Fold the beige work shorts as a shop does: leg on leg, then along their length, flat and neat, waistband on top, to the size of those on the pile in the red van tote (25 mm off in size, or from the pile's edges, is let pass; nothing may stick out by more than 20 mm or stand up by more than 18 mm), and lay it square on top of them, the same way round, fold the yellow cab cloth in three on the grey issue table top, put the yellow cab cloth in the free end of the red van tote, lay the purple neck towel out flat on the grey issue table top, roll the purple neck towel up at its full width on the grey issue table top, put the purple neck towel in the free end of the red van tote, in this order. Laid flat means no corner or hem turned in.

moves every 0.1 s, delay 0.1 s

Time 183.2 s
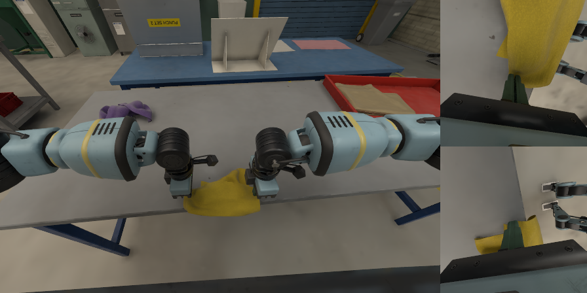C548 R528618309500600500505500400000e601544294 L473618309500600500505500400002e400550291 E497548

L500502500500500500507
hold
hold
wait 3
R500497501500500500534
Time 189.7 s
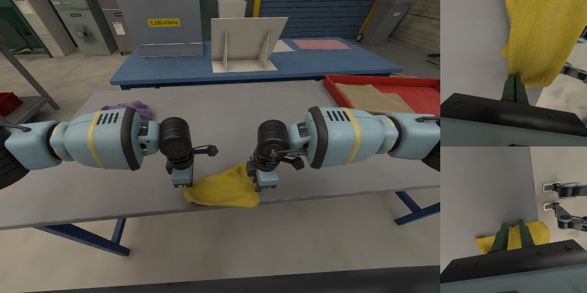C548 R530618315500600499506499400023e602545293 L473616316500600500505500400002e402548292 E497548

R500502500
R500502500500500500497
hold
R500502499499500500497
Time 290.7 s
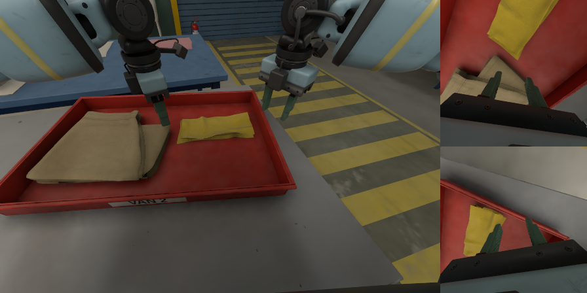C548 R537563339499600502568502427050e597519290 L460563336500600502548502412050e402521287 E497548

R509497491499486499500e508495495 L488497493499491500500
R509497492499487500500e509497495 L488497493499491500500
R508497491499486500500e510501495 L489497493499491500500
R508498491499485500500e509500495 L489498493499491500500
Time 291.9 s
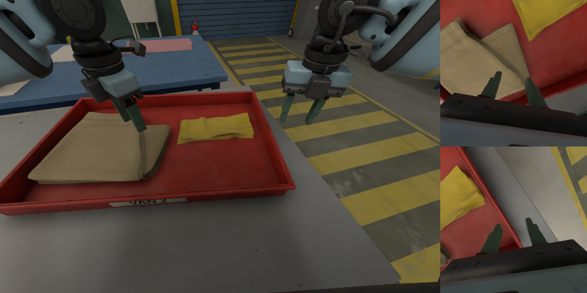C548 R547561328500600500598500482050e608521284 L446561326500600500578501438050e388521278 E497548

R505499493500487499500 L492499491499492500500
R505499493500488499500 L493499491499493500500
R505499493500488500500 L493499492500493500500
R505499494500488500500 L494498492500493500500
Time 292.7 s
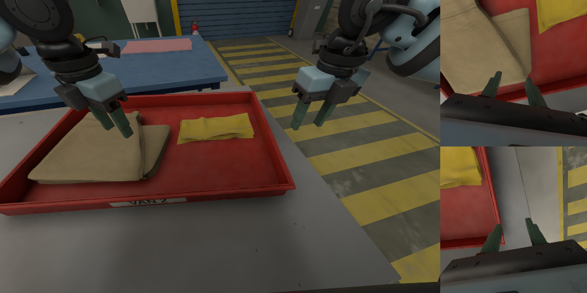C548 R551560322500600500598500519050e613522280 L440560319500600500590500456050e381521273 E497548

R503499496500492500500 L495500494500495500500
R502500496500493500500 L496500495500496500500
R502500496500494500500 L498500496500497500500
L499499498500498500500
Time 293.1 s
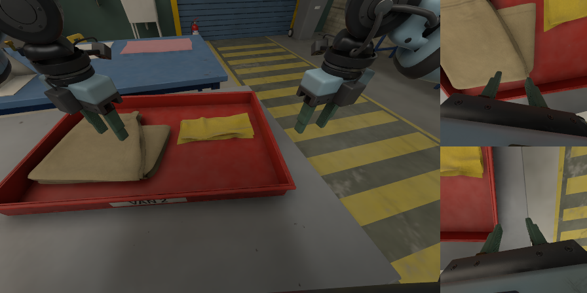C548 R552560321500600500595500530050e615522279 L438560316500600500593500463050e379521271 E497548

Le499497498
hold
hold
R500499500
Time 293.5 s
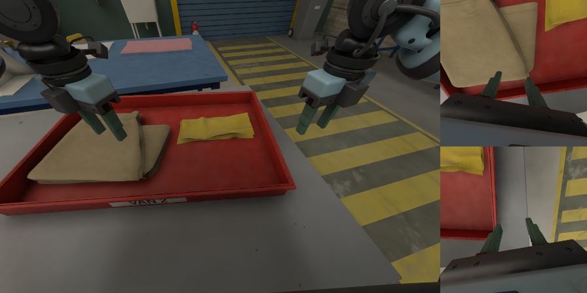C548 R553560320500600500594500533050e615522279 L438559316500600501593500464050e379520270 E497548

R500495500e499505502 L500496499e500506503
R499487500e497507504 L500488499e501508505
R499480500501500500500e496504505 L501480500e503505506
R500475500e495498505 L501475500e505500506
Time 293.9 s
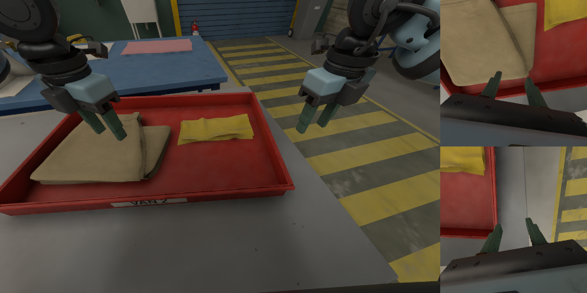C548 R552559320500600500594500533050e615525280 L438559316500600501593500465050e379524272 E497548

R501476500e496493503 L501476500e505496505
R500485500e496495501 L500485500500500500500e503496503
R500488500e497495501 L500488500e503496501
R500483500e497491501 L500483500e504492501
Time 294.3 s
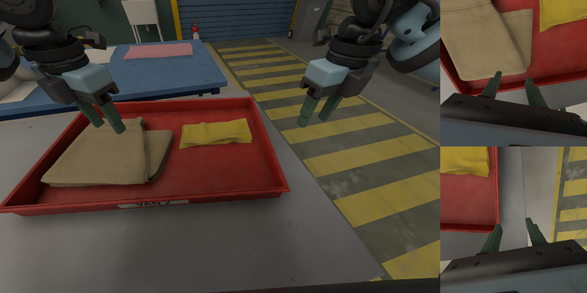C548 R552556322500600501594500533050e613530283 L438556318500600500594500465050e381529275 E497548

R500479500e496487500 L500479500e504490502
R500479500e496487501 L500479500e505490502
R500483500e496489500 L500483500e504492501
R499483500e496489500 L500483500e503489500
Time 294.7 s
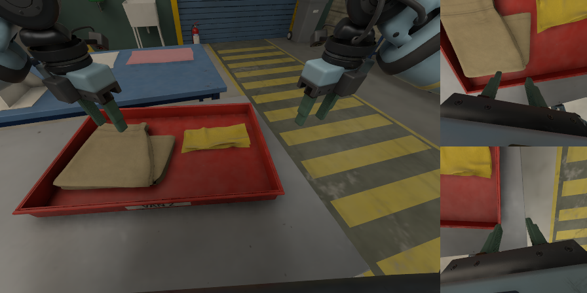C548 R552556324500600501594500533050e611534286 L437556320500600501594500465050e383534278 E497548

R499483501e497486499 L500484501e502484498
R500490501e499488498 L501490501e501486498
R500498500499500500500 L501498500
R501502500 L500502500499500500500
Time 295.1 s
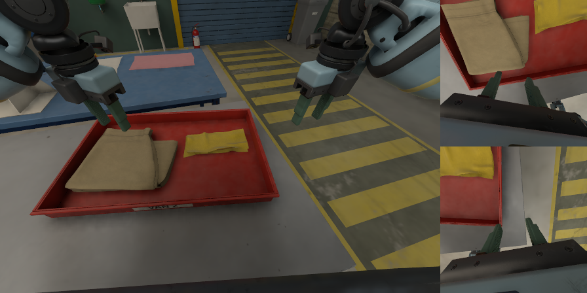C548 R552559327500600501594500533050e610538288 L437559323500600501594500465050e383538280 E497548

hold
hold
hold
hold
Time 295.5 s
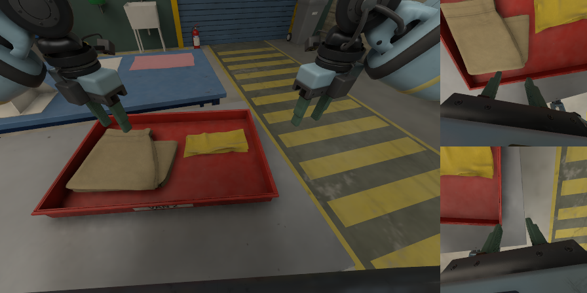C548 R552560327500600500594500533050e610538288 L437560323500600500594500465050e383538280 E497548

L500499500
B500502500
B500503500
B500504500
B499505501
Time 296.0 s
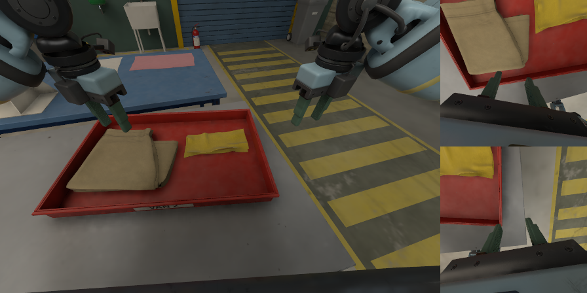C548 R552560327500600500594500533050e610538288 L437560323500600500594500465050e383538280 E497548

B499507501
B499508501
B499509500
B499509501
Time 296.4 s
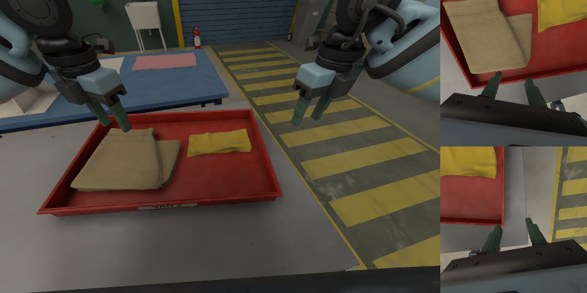C548 R552560327500600500594500533050e610538288 L437560323500600500594500465050e383538281 E497548

B499510501
B499512501
B499513501
B499514501
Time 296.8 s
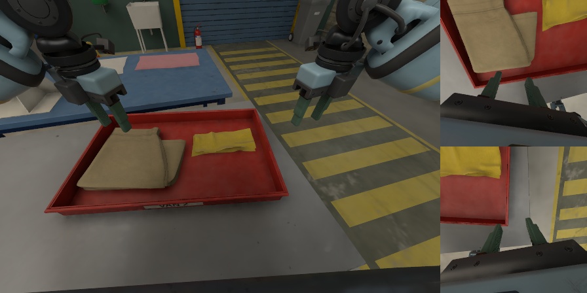C548 R552560327500600500594500533050e610538288 L437560323500600500594500465050e383538280 E497548

B499515501
B499516501
B499517501
B498519501
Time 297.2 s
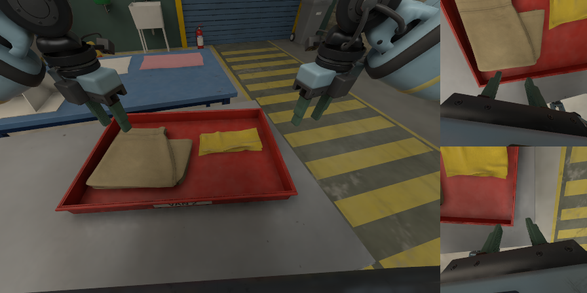C548 R552560327500600500594500533050e610538288 L437560323500600500594500465050e383538280 E497548

B498520502
B498520502
B498521502
B498522502
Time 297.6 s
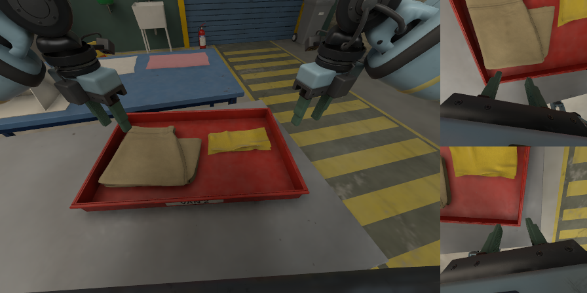C548 R552560327500600500594500533050e610538288 L437560323500600500594500465050e384538281 E497548

B498523502
B498524502
B498525502
B498526502
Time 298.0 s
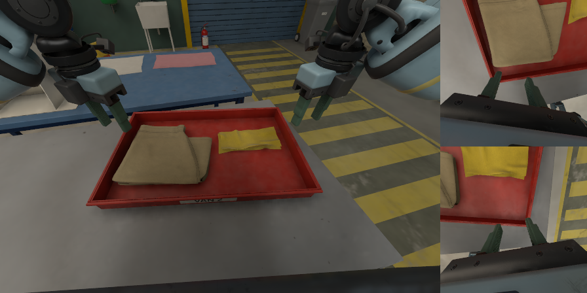C548 R552560327500600500594500533050e610538288 L437560323500600500594500465050e383538280 E497548

B498527502
B497528502
B497529502
B497529502
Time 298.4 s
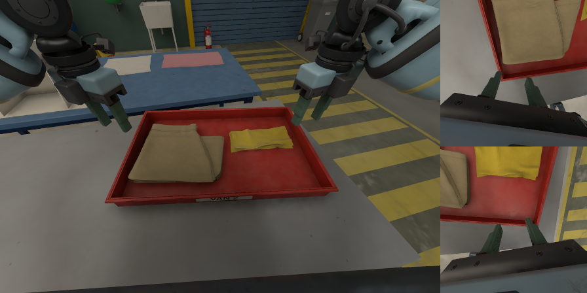C548 R552560327500600500594500533050e610538288 L437560323500600500594500465050e383538280 E497548

B497530502
B497531502
B498532503
B498533503
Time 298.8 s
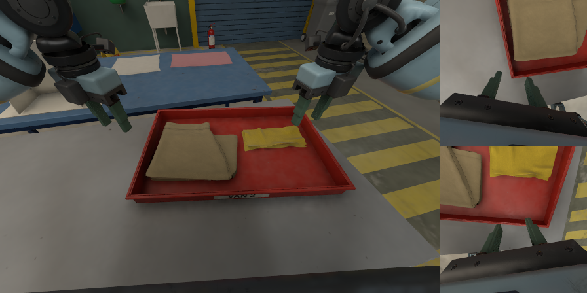C548 R552560327500600500594500533050e610538288 L437560323500600500594500465050e383538280 E497548

B497533503
B497534502
B497534502
B497535503
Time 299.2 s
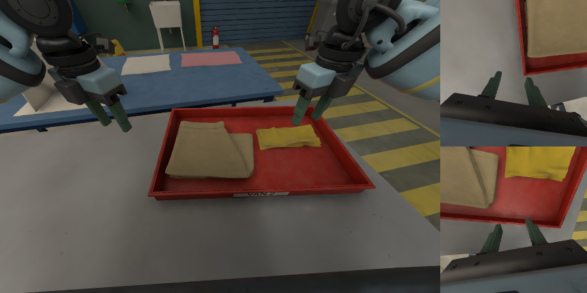C548 R552560327500600500594500533050e610538288 L437560323500600500594500465050e383538280 E497548

B496536503
B496537503
B497537503
B497537503
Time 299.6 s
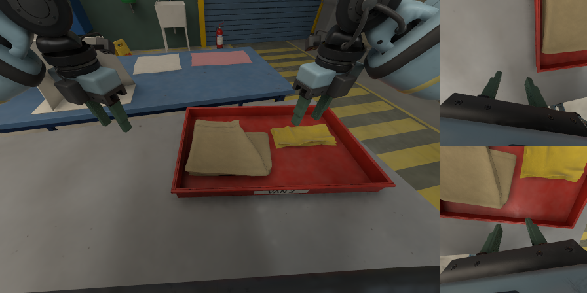C548 R552560327500600500594500533050e610538288 L437560323500600500594500465050e383538280 E497548

B497538503
B496539503
B496539503
B496539503
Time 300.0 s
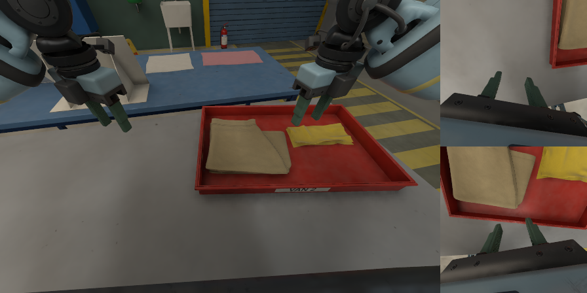C548 R552560327500600500594500533050e610538288 L437560323500600500594500465050e383538280 E497548

B497540503
B497540503
B496541503
B496541503
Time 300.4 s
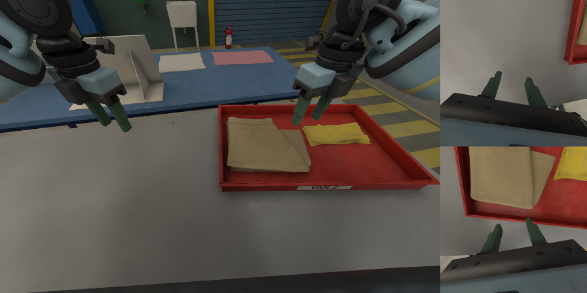C548 R552560327500600500594500533050e610538288 L437560323500600500594500465050e383538280 E497548

B496541503
B496541503
B496541504
B497542504
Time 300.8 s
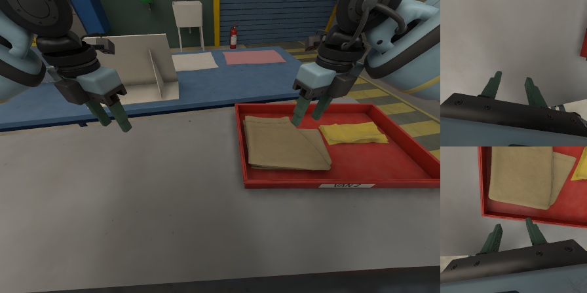C548 R552560327500600500594500533050e610538288 L437560323500600500594500465050e383538280 E497548

B497542503
B496542503
B496542503
B496542503
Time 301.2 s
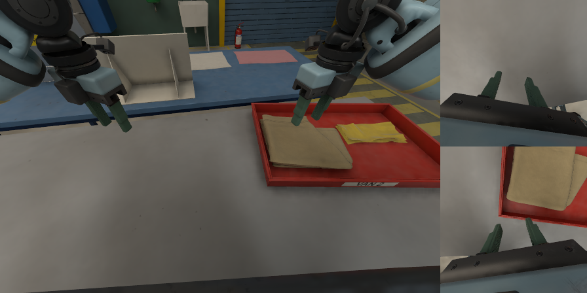C548 R552560327500600500594500533050e610538288 L437560323500600500594500465050e384538280 E497548

B496542503
B496543504
B496543504
B496542503
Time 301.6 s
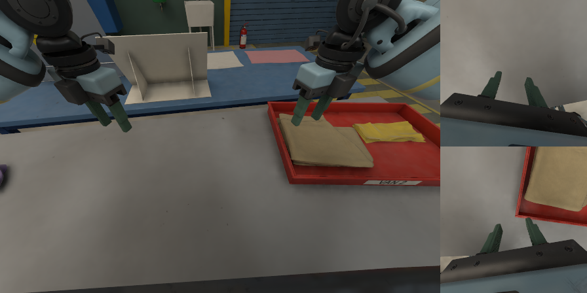C548 R552560327500600500594500533050e610538288 L437560323500600500594500465050e383538280 E497548

B496542503
B496542503
B496542503
B497542503
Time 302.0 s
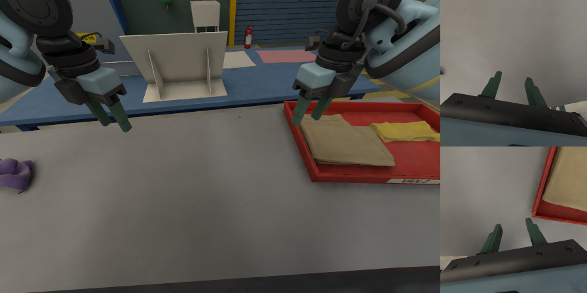C548 R552560327500600500594500533050e610538288 L437560323500600500594500465050e383538280 E497548

B497541504
B496541504
B496541503
B496541503
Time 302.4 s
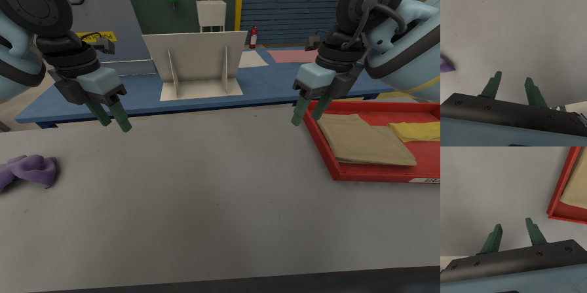C548 R552560327500600500594500533050e610538288 L437560323500600500594500465050e383538280 E497548

B496540503
B496540503
B497540503
B497539503
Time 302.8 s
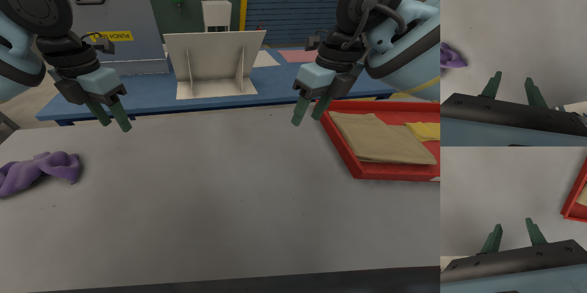C548 R552560327500600500594500533050e610538288 L437560323500600500594500465050e384538280 E497548

B497539503
B496538503
B496538503
B497537503
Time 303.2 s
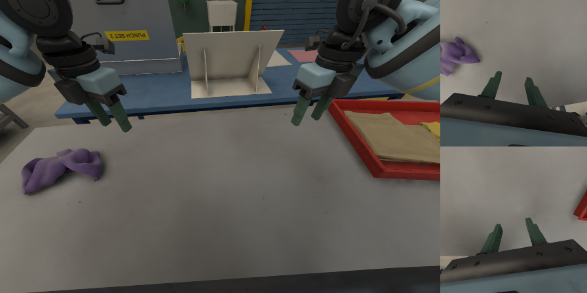C548 R552560327500600500594500533050e610538288 L437560323500600500594500465050e384538280 E497548

B497537503
B497536503
R500500500 B497536503
B497535503
